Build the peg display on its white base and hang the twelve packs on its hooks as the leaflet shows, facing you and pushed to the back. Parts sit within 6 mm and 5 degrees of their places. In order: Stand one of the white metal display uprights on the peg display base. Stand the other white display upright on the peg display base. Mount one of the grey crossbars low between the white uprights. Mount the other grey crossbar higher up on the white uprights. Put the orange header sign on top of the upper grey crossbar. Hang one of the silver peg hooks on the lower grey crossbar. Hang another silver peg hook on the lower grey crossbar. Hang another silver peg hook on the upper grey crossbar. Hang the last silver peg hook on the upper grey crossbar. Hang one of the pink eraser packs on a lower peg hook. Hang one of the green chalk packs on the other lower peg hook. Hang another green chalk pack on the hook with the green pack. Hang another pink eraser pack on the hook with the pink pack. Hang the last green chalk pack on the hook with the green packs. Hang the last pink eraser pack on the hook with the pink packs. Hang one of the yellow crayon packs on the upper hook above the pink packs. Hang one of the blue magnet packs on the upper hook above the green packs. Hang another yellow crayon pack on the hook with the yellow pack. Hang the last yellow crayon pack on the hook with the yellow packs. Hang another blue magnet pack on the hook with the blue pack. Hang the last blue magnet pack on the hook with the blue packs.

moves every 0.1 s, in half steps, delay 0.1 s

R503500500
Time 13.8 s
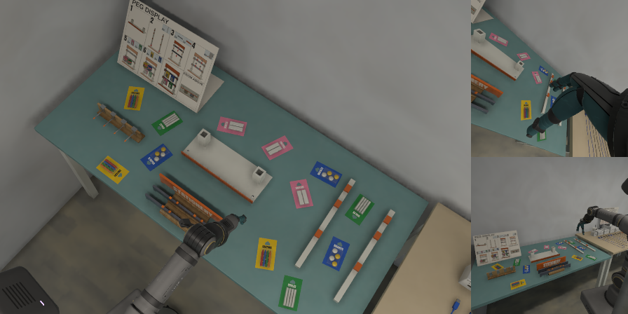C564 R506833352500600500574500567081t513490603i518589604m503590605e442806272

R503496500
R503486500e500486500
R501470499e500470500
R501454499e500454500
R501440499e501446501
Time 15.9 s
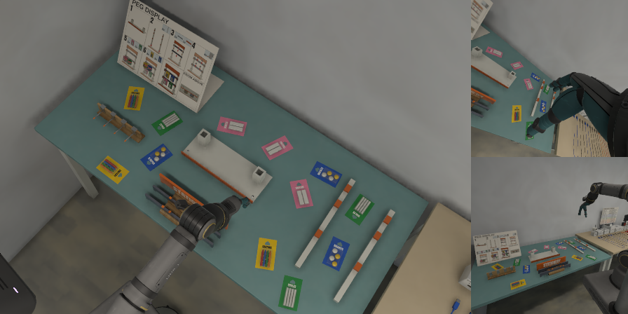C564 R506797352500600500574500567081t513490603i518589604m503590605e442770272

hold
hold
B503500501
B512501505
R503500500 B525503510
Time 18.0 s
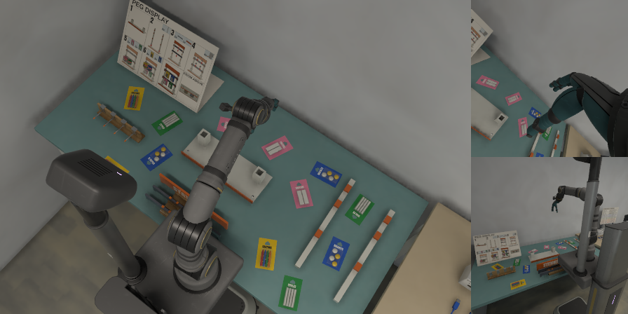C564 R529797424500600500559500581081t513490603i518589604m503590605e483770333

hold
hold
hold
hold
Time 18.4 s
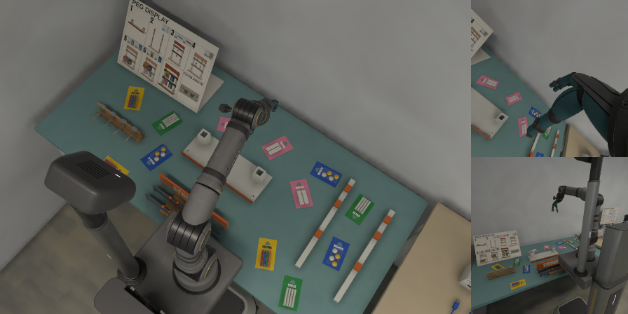C564 R529797424500600500559500581081t513490603i518589604m504590605e483770332

hold
Ri501500500
Rm501500500
Ri502500500m502500500
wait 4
R504502500i500499500
R516514492500502500500t500506501i500491501m500494500
R531530482500506500500t500511501i500486501m500488500
R557554466500512500500t500511501i500486501m500488500
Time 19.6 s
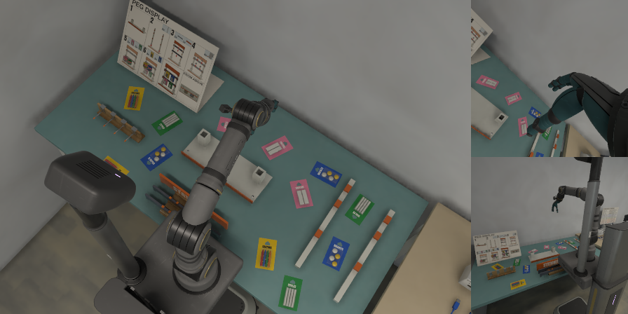C564 R530798423500600500559500581080t513493604i520583605m505587605e483770332

R579574452499520503500t500512500i500488500m500488500
R599590439499528503500t500512500i500489500m500488500
R613602432499534503500t500512500i500489500m500488500
R620606428499538503500t500512500i500490500m500488500
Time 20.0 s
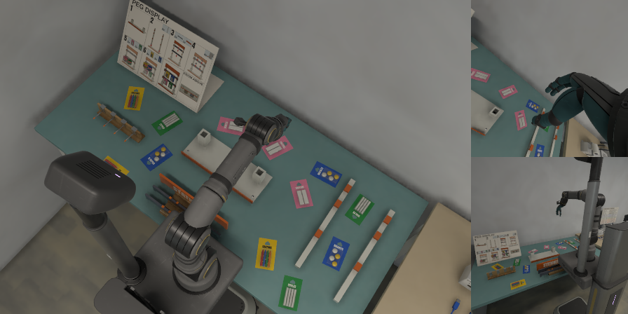C564 R542809416499600500568501574050t513507605i520568606m505571605e482770331

R622608427498542504500t500510500i500495500m500495500
R623606426497546502500t500503500i500497500m500495500
R623606426497548502500t500503500m500496500
R623606426497550502500i500497499m500498499
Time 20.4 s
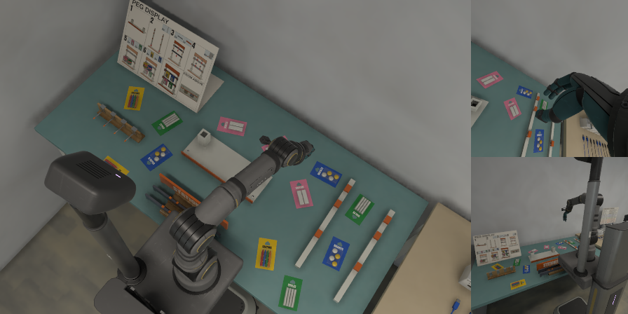C564 R561826405497600499583503556032t513517605i520561606m505562605e485770333

R622608427497552502500t500509499i500495499m500496499
R620610428496554500500t500502500i500499500m500499500
R620610428497554499500i500501501
R619612426497554499500i500503500
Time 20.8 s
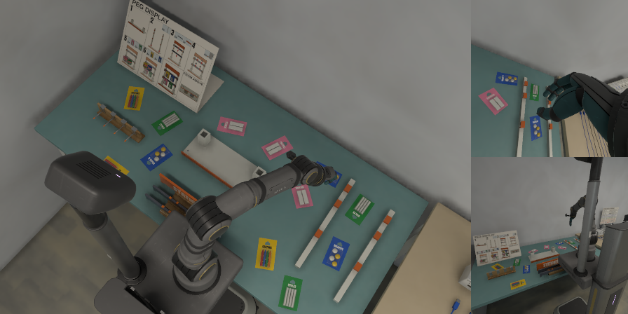C564 R577841394495600499594505535024t513522604i520557605m505559605e494771341

R617612427499554498500
R616614426498554497500t500499500
R615616427498554497500
R612620426498556497500
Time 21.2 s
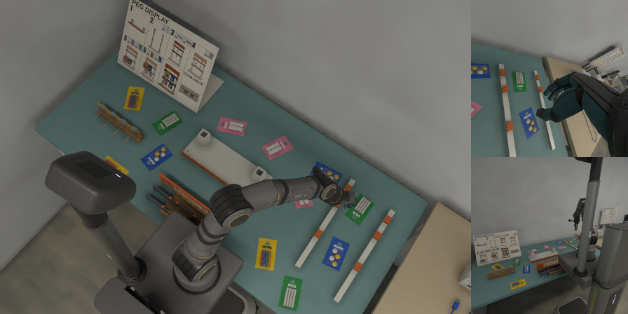C564 R598861381495600499600505502028t513519605i520560605m505559605e507777351

R608622428498556497500
R605624430498556494500
R599626432498554494500
R591622437500550493500
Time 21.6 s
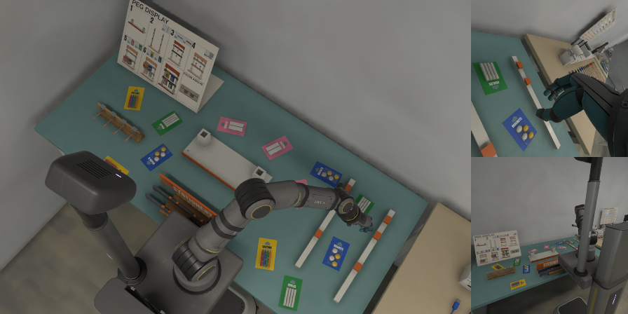C564 R615880370496600499596504472028t513519605i520560605m505559605e523790361

R579616445500546493500
R564602455500540493500
R548588467501534494500
R530568481501524497500
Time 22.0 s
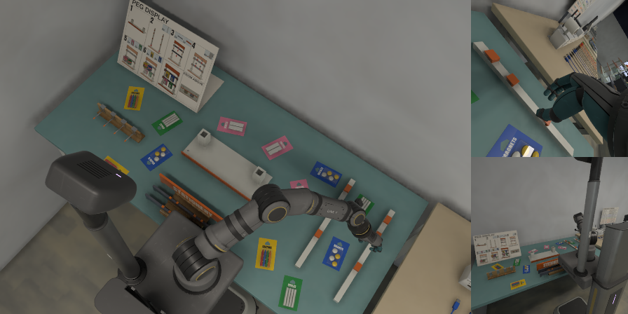C564 R627898361499600499586501449028t513519605i520560605m505559605e535810365

R517548489501518497500
R508528495
hold
hold
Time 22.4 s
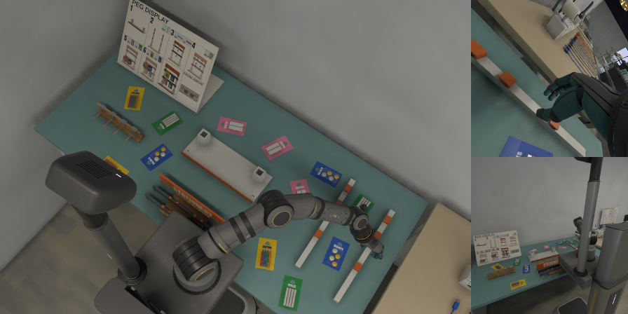C564 R630906359500600500581500441028t513519605i520560605m505559605e539821365

hold
hold
R501512502
R504528502
R507546503
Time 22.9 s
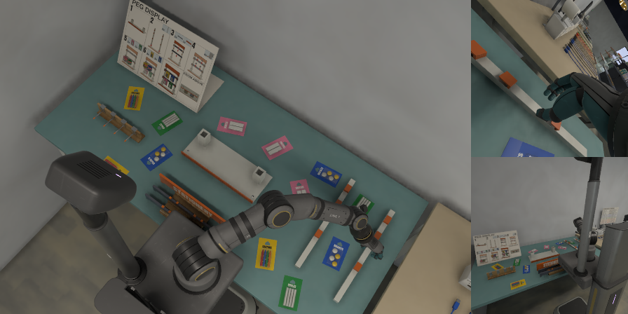C564 R630907359500600500581500441028t513519605i520560605m505559605e539821365

R507554503
R504552502
R500542500t500503500i500499500m500497500
R500528500t500506500i500496500m500495500
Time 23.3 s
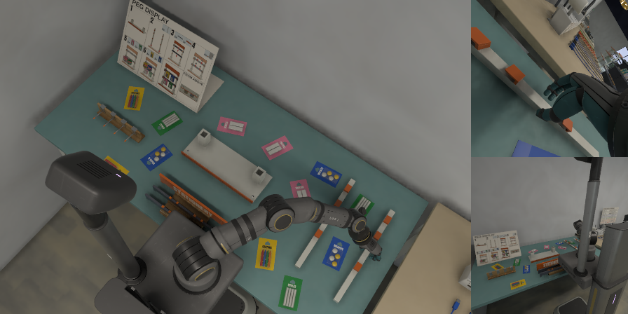C564 R631915359500600500581500441028t513519605i520560605m505559605e541828364

Rm500495500
Rt500505500i500496500m500495500
R500502500t500504500i500496500m500495500
Rt500500499m501500500
Ri500496500m500501499
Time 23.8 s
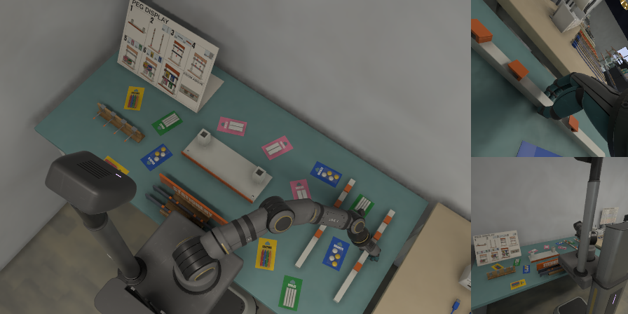C564 R631917359500600500581500441018t513524605i520555605m505554606e541831364

Rt500506499i500499500m500497499
Rt501514497i499497499m499493498
R500490500t502520494i499494498m499490497
R500474500t502520493i499492497m499490496
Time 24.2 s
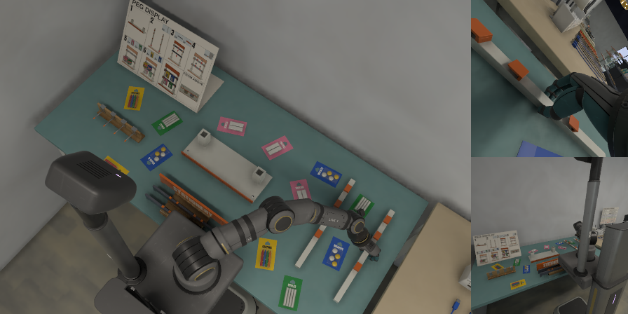C564 R631918359500600500581500441016t513526604i520554605m505554606e541831364

R498460501502498499500m500489495
R493452504505494497500i499491497
R479442518510486496500
R460430538515478493500
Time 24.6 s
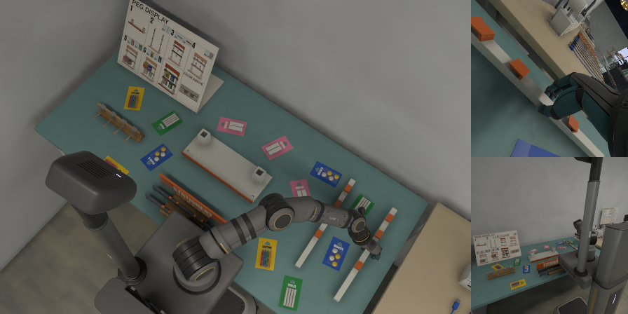C564 R631912360501600501582500442015t513527604i520554605m506554605e540827365

R438418563518472491500
R422410586522466490500
R410408600527464490500
R401408606530464491500
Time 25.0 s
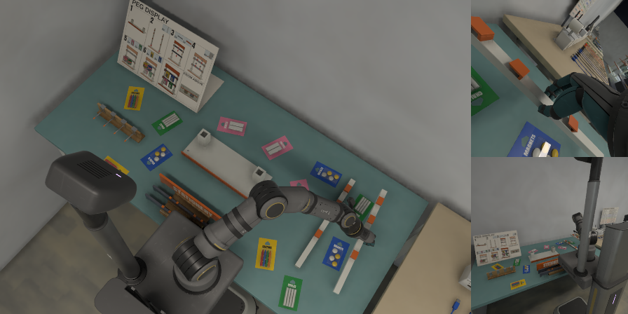C564 R622900370505599512589501455015t513526604i520554605m506554605e533810367

R397410606531466490500
R393414607534468490500
R393418607534470490500
R391420608537470491500
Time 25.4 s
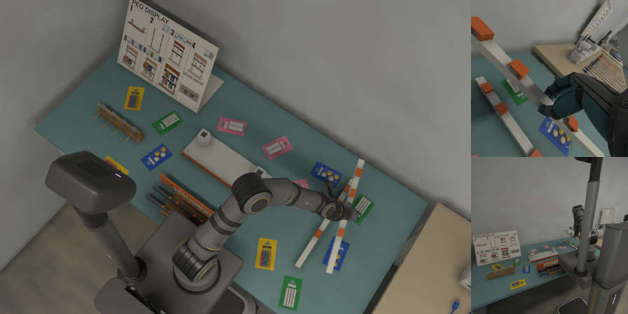C564 R608887385507596527596501471015t513526604i520554605m506554605e521792365

R390422606540472491500
R388426607542474492500
R385428607544478491500
R385430607544480491500e438464473
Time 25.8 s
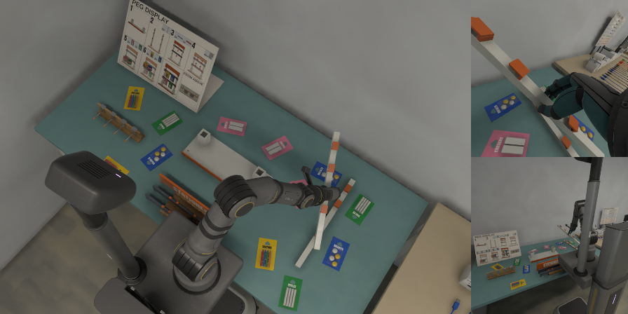C564 R588874404506587550599500488015t513526604i520554605m506554605e510781358

R383432606547482491500e440472481
R381434604547484491500
R379438604550488492500
R378440602550492492500
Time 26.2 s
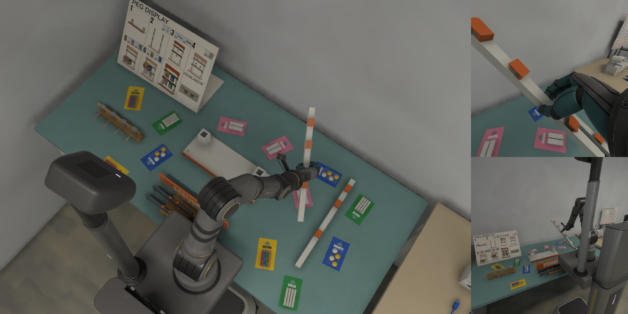C564 R572864419504574568600497496015t513526604i520554605m506554605e500776355

R375442599552496493500
R373446598552498493500
R369448596552504493500
R365450593552508493500
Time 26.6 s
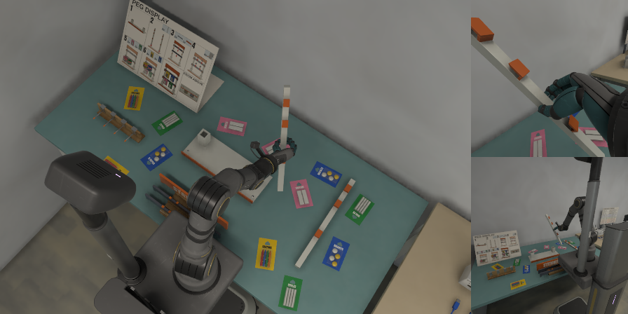C564 R550853438505549587600493498015t513526604i520554605m506554605e494774355

R361454591552514495500
R359458588552518495500
R354464586550524497500
R348470581547532499500
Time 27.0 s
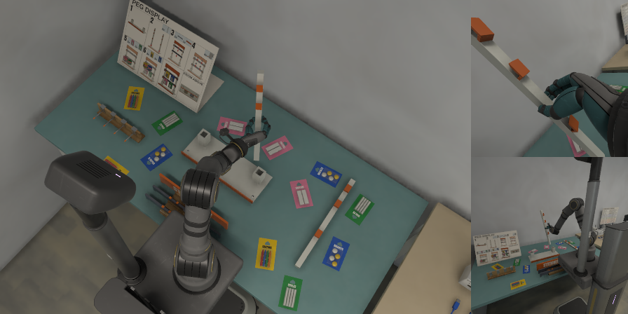C564 R528845453513522597599492489015t513526604i520554605m506554605e488776362

R342480568542540502500
R333492550535548503500
R341502533527550504500
R358508519517548504500
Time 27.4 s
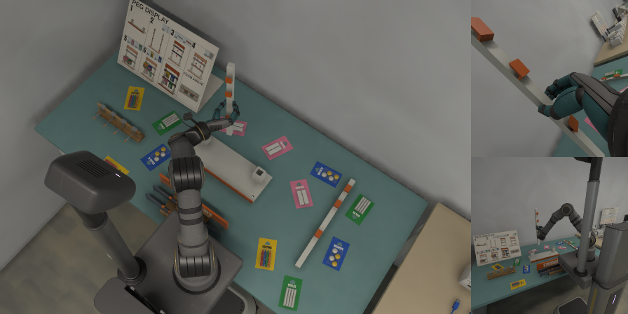C564 R503840464533500594594497467015t513526604i520554605m506554605e479785375

R389510516505542504500
R421510515499534503500
R450510515495526503500
R471514511494518502500
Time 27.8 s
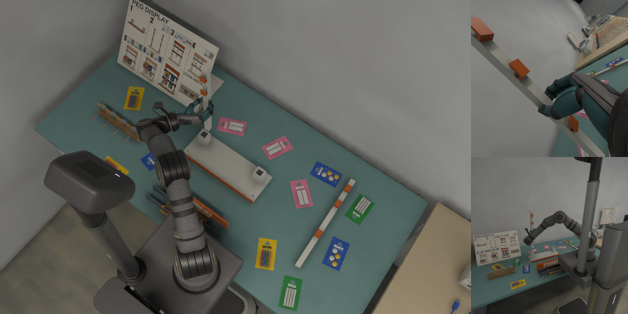C564 R486842466554498584584500446015t513526604i520554605m506554605e468798385

R487518509
R495524503
R501528502500502500500
R502530499
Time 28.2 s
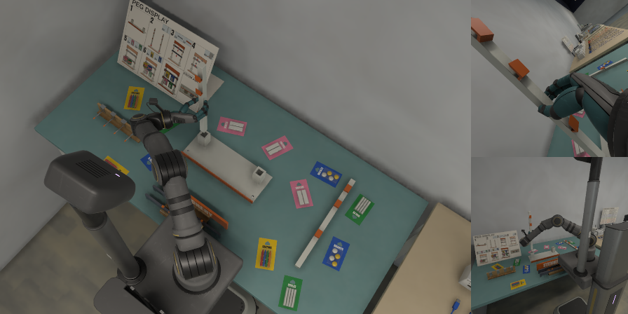C564 R483846468559500581581499441015t513526604i520554605m506554605e465805388

R504524500
hold
hold
R502500499
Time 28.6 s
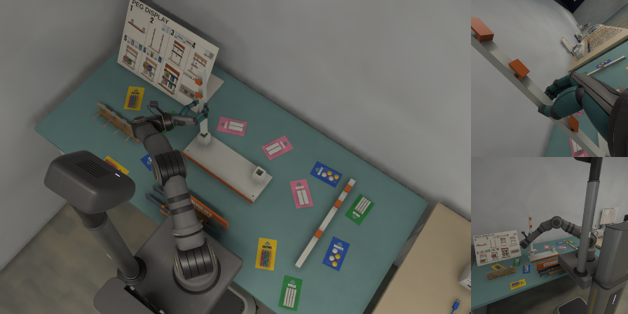C564 R483849468560500580580499440015t513526604i520554605m506554605e465807389

Rt502518494i499492498m499488495
hold
hold
hold
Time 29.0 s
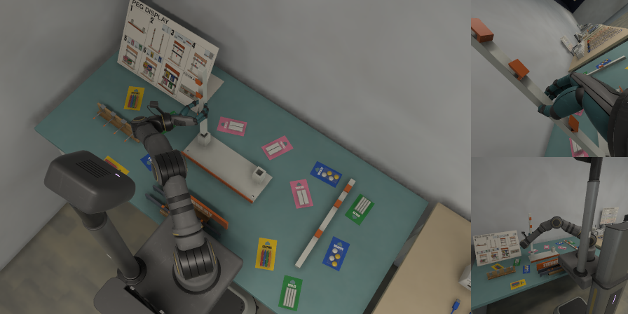C564 R483850468560500580580499440015t513526605i520554605m506553605e465808389

hold
R503496498
hold
hold
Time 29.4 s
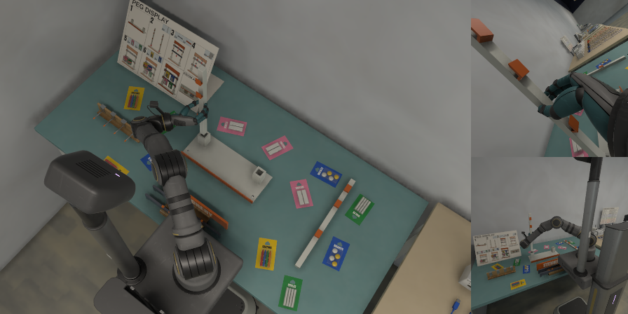C564 R483849468560500580580499440015t513526605i520554605m506553605e465807389

hold
hold
R504502500
R503506498
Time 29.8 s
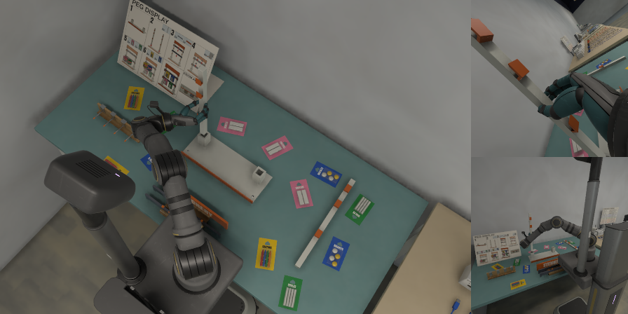C564 R483849467560500580580499440015t513526605i520554605m506553605e465807389

R505510497
R503512498
R503514498
R503516498
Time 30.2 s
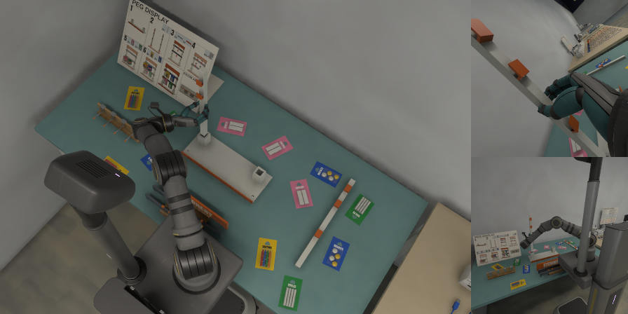C564 R484851467560500580580499440015t513526605i520554605m506553605e465808390

R502516499
R502514499
R502512499
hold
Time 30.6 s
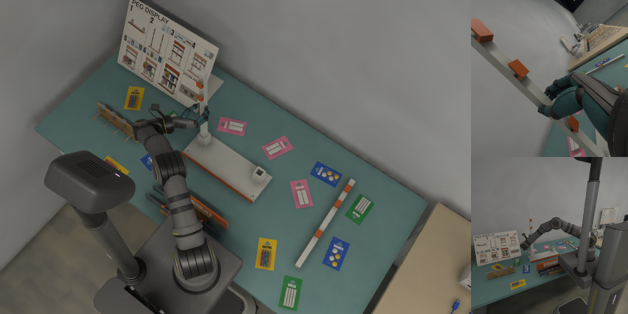C564 R484854467560500580580499440015t513526605i520554605m506553605e465809390

hold
hold
hold
R500516500499500498500
R497534499501498497500
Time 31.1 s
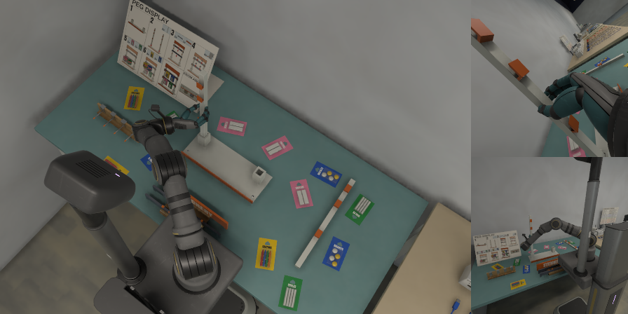C564 R484854467560500580580499440015t513526605i520554605m506553605e465810390

R497554499
R499562498
R502558499
R502548499
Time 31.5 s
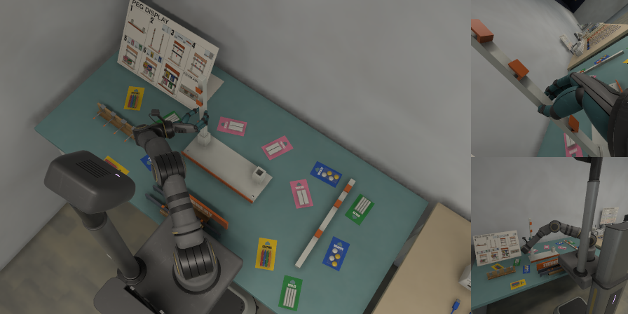C564 R483862467559499581581498441015t513526605i520554605m506553605e464815392

R502530499
hold
hold
hold
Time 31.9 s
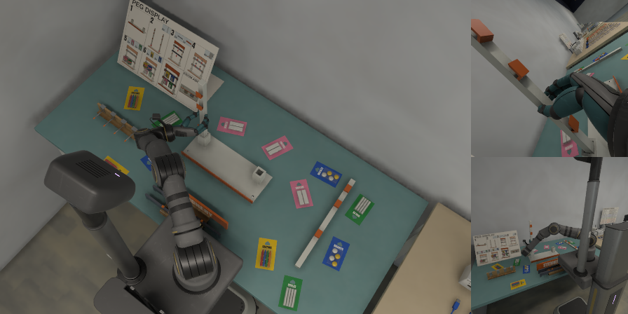C564 R483867467559499581581498441015t513526605i520554605m506553605e463820393

R502502499t501514496i499494498m499491496
Rt500505499i500498500m499497499
Rt500499500i500501500m500501500
R501502497t500499500i500502500
R491500487t500499500i500502500m500502500
R481498470t500498500i500503500m500502500
R467496452t499494500i500505500m500506500
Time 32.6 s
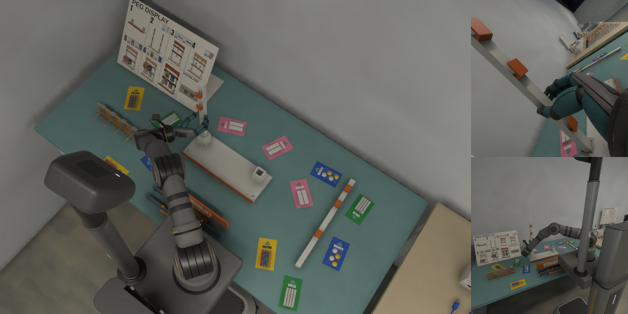C564 R483868466559499581581498441020t514524605i520556605m506555606e463820393

R460496440m500505500
R460498440i500502500e468476480
R464498447t500499500e465480479
R476498466e470488483
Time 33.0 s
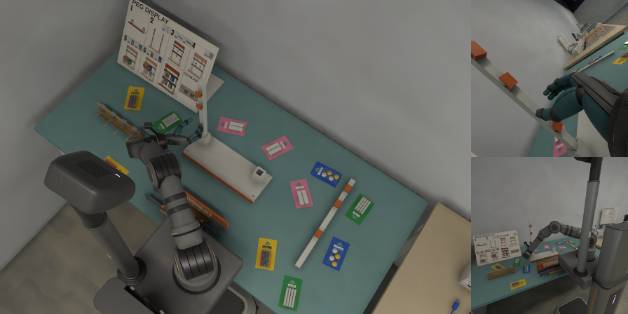C564 R476868458558499581581499442029t513518605i520560605m506560606e460816391

Rm499500500e482494490
hold
hold
hold
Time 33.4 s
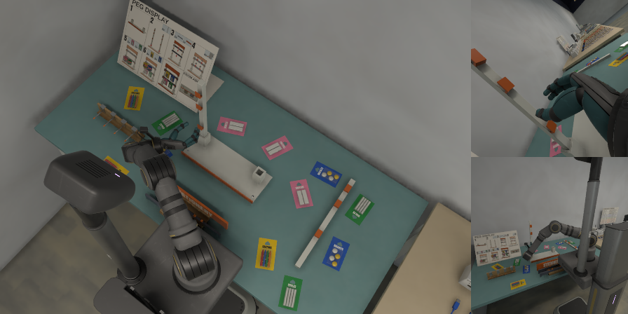C564 R474867454559499581581499441029t513518605i520560605m505561606e457814389

hold
B497497500
B489487500
R502498496 B479474500
B470463500
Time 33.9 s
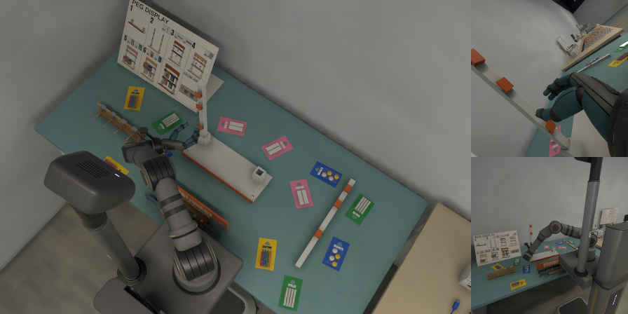C564 R474868453559499581581498441029t513518605i520560605m505561606e457814387

B465458500
B466460500
B472467500
B482478500
